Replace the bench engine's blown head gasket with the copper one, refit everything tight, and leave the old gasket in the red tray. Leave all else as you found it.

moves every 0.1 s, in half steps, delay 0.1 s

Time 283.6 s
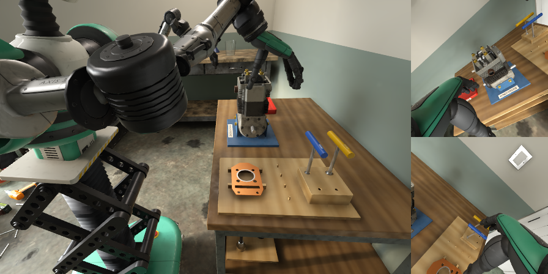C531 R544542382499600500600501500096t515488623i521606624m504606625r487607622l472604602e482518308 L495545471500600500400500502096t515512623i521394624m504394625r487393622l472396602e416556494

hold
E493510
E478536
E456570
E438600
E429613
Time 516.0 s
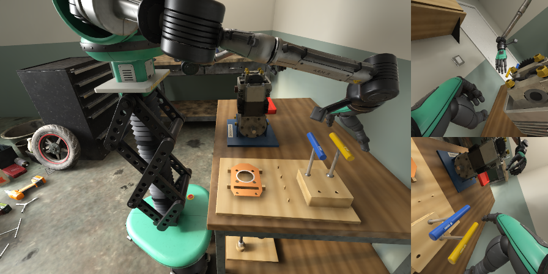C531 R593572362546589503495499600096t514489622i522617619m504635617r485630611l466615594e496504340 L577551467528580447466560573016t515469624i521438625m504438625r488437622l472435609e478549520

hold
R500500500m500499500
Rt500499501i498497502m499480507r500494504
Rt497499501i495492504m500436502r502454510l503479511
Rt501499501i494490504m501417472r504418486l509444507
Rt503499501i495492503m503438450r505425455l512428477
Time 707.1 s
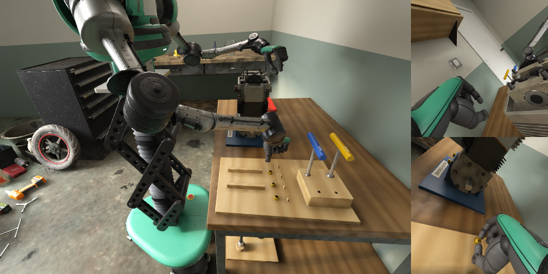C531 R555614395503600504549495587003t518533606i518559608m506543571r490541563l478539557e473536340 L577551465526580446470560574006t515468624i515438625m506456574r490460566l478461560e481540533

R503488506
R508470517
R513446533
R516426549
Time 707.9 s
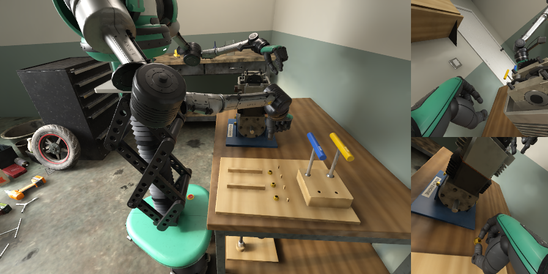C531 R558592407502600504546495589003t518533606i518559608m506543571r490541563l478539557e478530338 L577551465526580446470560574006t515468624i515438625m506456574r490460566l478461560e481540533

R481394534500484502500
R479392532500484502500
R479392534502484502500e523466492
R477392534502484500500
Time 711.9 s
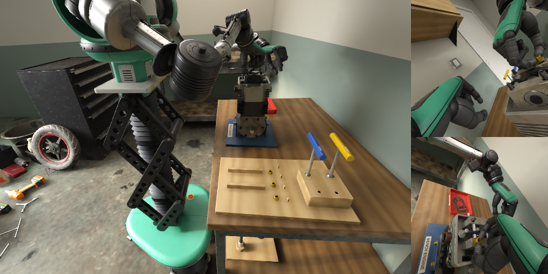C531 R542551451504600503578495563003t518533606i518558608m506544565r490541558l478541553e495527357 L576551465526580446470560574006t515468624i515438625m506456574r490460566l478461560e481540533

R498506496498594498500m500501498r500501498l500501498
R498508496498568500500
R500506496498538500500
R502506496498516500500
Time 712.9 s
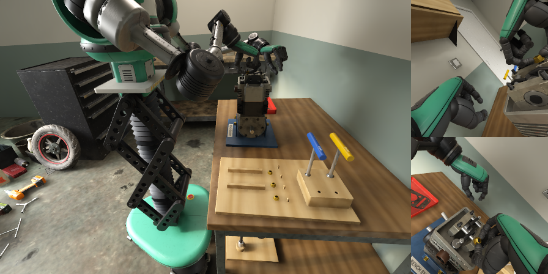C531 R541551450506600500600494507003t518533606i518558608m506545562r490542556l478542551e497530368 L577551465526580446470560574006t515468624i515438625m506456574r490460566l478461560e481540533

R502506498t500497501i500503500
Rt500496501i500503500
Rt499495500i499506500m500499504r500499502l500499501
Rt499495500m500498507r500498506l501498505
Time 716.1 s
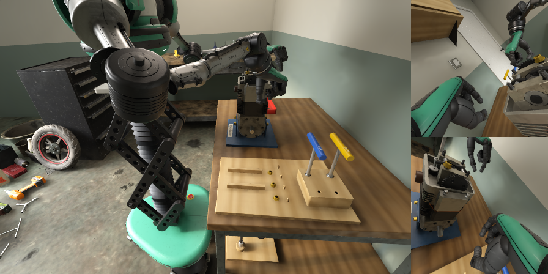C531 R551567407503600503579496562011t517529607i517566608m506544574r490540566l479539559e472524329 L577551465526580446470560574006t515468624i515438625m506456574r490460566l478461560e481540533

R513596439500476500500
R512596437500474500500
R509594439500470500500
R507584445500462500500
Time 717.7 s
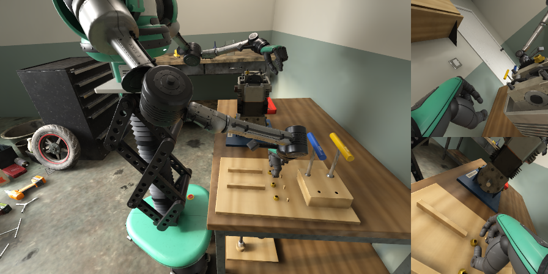C531 R554616380501600505511495599011t517529607i517566608m506544574r490540566l479539559e480534343 L577551465526580446470560574006t515468624i515438625m506456574r490460566l478461560e481540533

R498518502500506500500
R496524502
R498518502
R500510500
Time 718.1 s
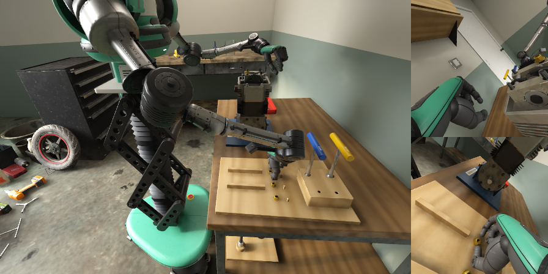C531 R553620380501600505514495599011t517529607i517566608m506544574r490540566l479539559e479535344 L577551465526580446470560574006t515468624i515438625m506456574r490460566l478461560e481540533

R500504500
hold
hold
Rt501504500i501495500
hold
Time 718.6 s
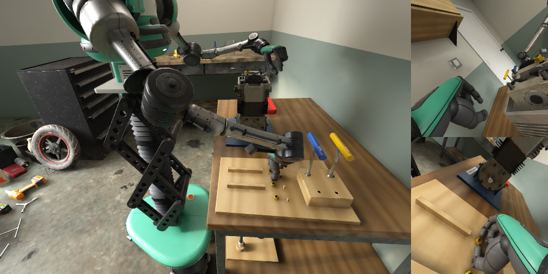C531 R553620380501600505514495599011t517529606i517566608m506544574r490540566l479539559e480535345 L577551465526580446470560574006t515468624i515438625m506456574r490460566l478461560e481540533

Rt500504500i500495500
Ri500495500
Ri501495500
Rt500502500i501495500
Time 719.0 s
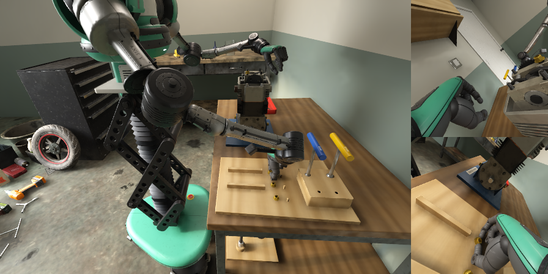C531 R553620380501600505514495599004t518533606i518560608m507544574r490540566l479539559e480535345 L577551465526580446470560574006t515468624i515438625m506456574r490460566l478461560e481540533

Rt500499499i500499499r500500499l500501500
Rm500500498r500500498l500501499
Rr500500497l500501498
Rt501502500i500498500m500500498
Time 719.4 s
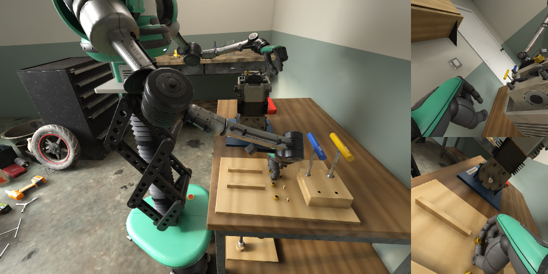C531 R553620380501600505514495599004t517532605i518558607m507544573r490540565l478539558e480535345 L577551465526580446470560574006t515468624i515438625m506456574r490460566l478461560e481540533

hold
hold
hold
hold
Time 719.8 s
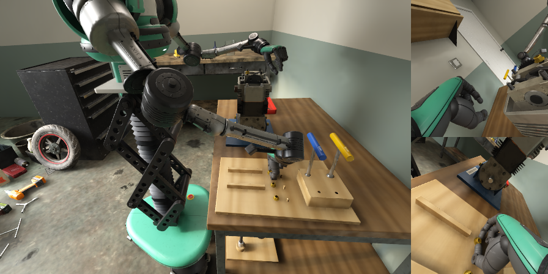C531 R553620380501600505514495599003t518533606i518558608m507544571r490540563l478540557e480535345 L577551465526580446470560574006t515468624i515438625m506456574r490460566l478461560e481540533

R500494500
R500486500
R500480500
R500478498
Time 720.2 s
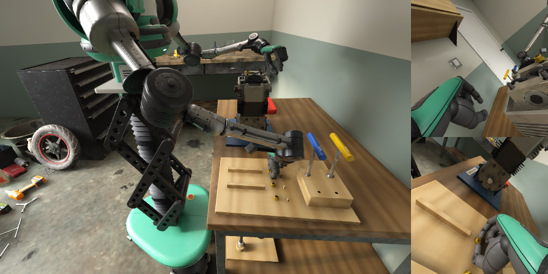C531 R553619380501600505514495599003t518533606i518558608m507544571r490540563l478540557e479535344 L577551465526580446470560574006t515468624i515438625m506456574r490460566l478461560e481540533

R500474500
R500472500e496486480
Re499488486
R500492500
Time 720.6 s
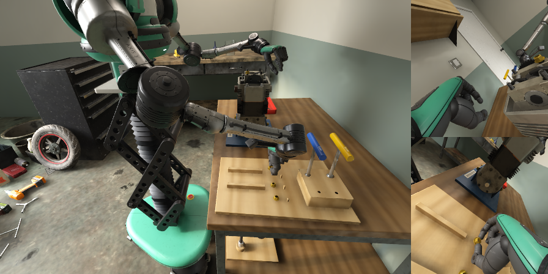C531 R553614380501600505514495599003t518533606i518558608m507544571r490540563l478540557e478533341 L577551465526580446470560574006t515468624i515438625m506456574r490460566l478461560e481540533

hold
hold
hold
R505480514
R511456529
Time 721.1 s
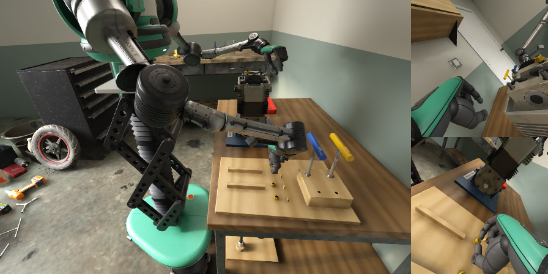C531 R553613380501600505514495599003t518533606i518558608m507544571r490540563l478540557e478532340 L577551465526580446470560574006t515468624i515438625m506456574r490460566l478461560e481540533

R516428547
R515414557
R512402563
R502400564500498500500
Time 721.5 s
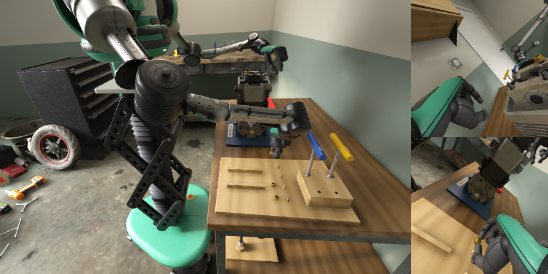C531 R556599390501600505514495599003t518533606i518558608m507544571r490540563l478540557e480528338 L577551465526580446470560574006t515468624i515438625m506456574r490460566l478461560e481540533

R492398563500496500500e511470485
R485398562500496500500e511468487
R483398560500496500500e513470491
R483398560502494500500
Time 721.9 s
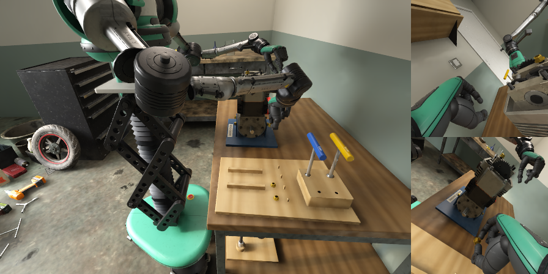C531 R555581401501600504512495599003t518533606i518558608m507544571r490540563l478540557e481524336 L577551465526580446470560574006t515468624i515438625m506456574r490460566l478461560e481540533

R483398560502494502500
R483398562500494502500
R484400564500494500500
R488404567500494500500
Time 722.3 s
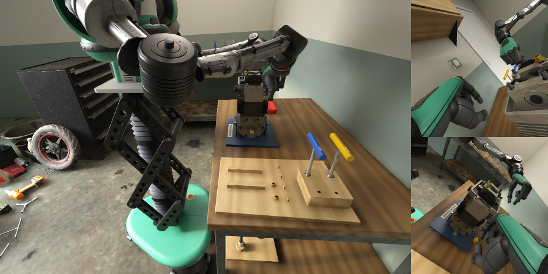C531 R551561413500600505508495600003t518533606i518558608m507544571r490540563l478540557e485519336 L577551465526580446470560574006t515468624i515438625m506456574r490460566l478461560e481540533

R497424583500494502500
R509450600500494502500e560482563
R520476613500494502500e561486579
R527490616500494500500e556488589
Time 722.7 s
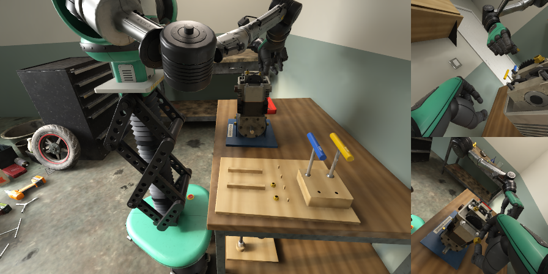C531 R551545431499600504503496600003t518533606i518558608m507544571r490540563l478540557e498514348 L577551465526580446470560575006t515468624i515438625m506456574r490460566l478461560e481540533

R529496616500492500500
R528498614500494500500
R523504602500494500500
R520510587500496498500
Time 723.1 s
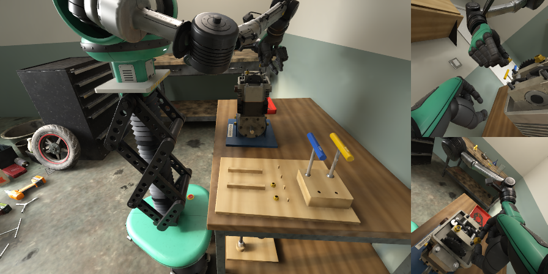C531 R556544455498600504499496600003t518533606i518558608m507544571r490540563l478540557e507512369 L577551465526580446470560575006t515468624i515438625m506456574r490460566l478461560e481540533

R513522551
R506528520
R502524500
hold
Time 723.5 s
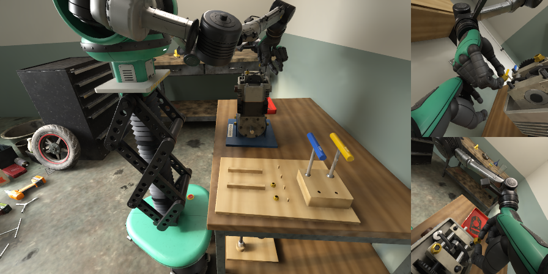C531 R558548464499600504497496600003t518533606i518558608m507544571r490540563l478540557e508513375 L577551465525580446470560574006t515468624i515438625m506456574r490460566l478461560e481540533

hold
Li500499500
R500502500498498502500
hold
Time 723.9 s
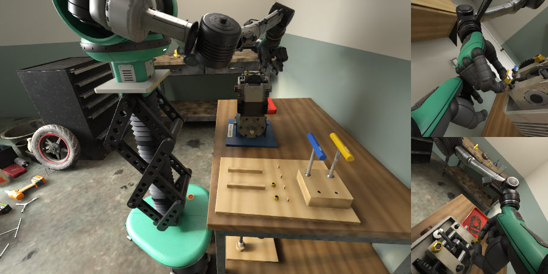C531 R558548464500600504497496600003t518533606i518558608m507544571r490540563l478540557e508513375 L577551465525580446470560574006t515468624i515438625m506456574r490460566l478461560e481540533

hold
Li499499500
hold
R498504496499500506500
R496504496499500508500
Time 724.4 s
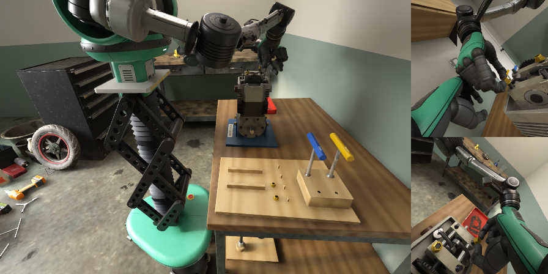C531 R558548464500600504497496600003t518533606i518558608m507544571r490540563l478540557e508513375 L577551465525580445470560574006t515468624i515438625m506456574r490460566l478461560e481540533

R498506496
R500506498
R500508498
R500508498
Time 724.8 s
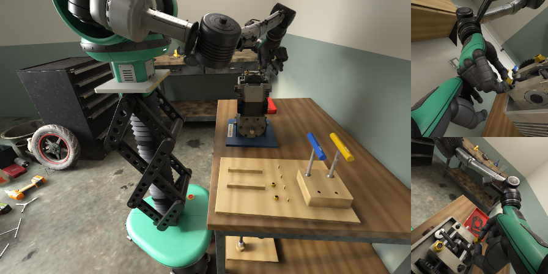C531 R558549463497600504497496600003t518533606i518558608m507544571r490540563l478540557e508513376 L577551465525580446470560574006t515468624i515438625m506456574r490460566l478461560e481540533

R500510498
R500510498
R500510498
hold
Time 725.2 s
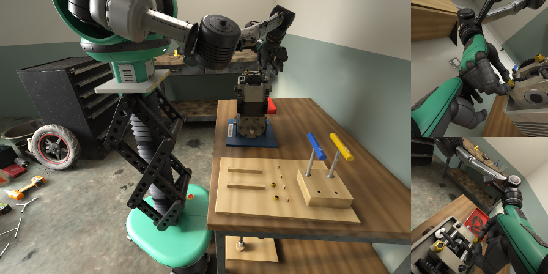C531 R558550464497600504497496600003t518533606i518558609m507544571r490540563l478540557e507514376 L577551465525580446470560574006t515468624i515438625m506456574r490460566l478461560e481540533

R500506496t499500500i501497498m500500499r500501499l501500499
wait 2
R500504496498514502500t500503499i501495498
R499504494498534502500t500507497i501492496m500500498r500500498l500500499e495502470
R501504492498566500500t501509496i502490495m500500497r500500497l500500498
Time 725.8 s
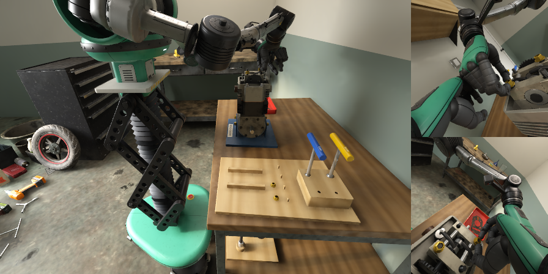C531 R558551464497600504500496600003t517533606i519558608m507544570r490541562l479540556e507514375 L577551465525580445470560574006t515468624i515438625m506456574r490460566l478461560e481540533

R501504490498594500500m500500497e483516449
R499504488500608500500m500500497r500501497l500501498
R497506490502612500500m500500497l500501498
R495506490500612500500m500500497r500501498l500501498
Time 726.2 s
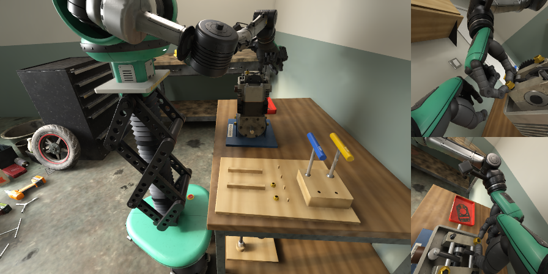C531 R558551462499600505560497580003t517533607i520558608m507544566r490541559l479540553e504517366 L577551465526580446470560574006t515468624i515438625m506456574r490460566l478461560e481540533

R491508493500614500500
R491506495500600500500i500490495m500501498r500501498l500501498
R494506497500576500500
R496506496498546500500
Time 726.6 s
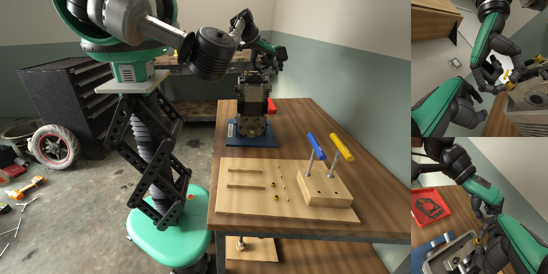C531 R557551462502600504598497521003t517533607i519558608m507544563r490542556l478542551e504520375 L577551465526580446470560574006t515468624i515438625m506456574r490460566l478461560e481540533

R498506496498522500500
hold
Rt502508496i502491495
hold
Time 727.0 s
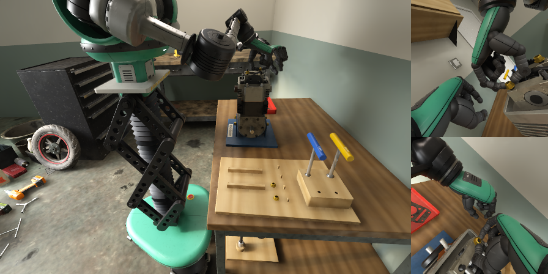C531 R556551461503600503600497507003t517533607i519558608m507545563r490543556l478542551e505520377 L577551465526580446470560574006t515468624i515438625m506456574r490460566l478461560e481540533

Rt501505497i501494497
Rt500502499i500498499
Rt500499500i499500500
Rt500498500i500501500
Rt500497500i500502500
Rt500497500i500503500
Rt500496500i499507500m500499502r500499502l500499501
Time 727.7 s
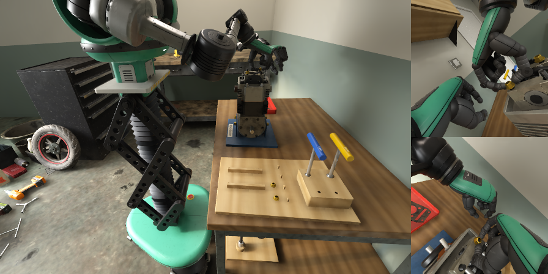C531 R556552461503600503600497507006t517531606i518560608m507545563r490543556l478542551e504521377 L577551465526580446470560574006t515468624i515438625m506456574r490460566l478461560e481540533

Rt500498500m500499506r500499504l500498504
Ri499503500m500498507l501498506
Rm500500506r500499506l500500504
Rm500500505l500500502
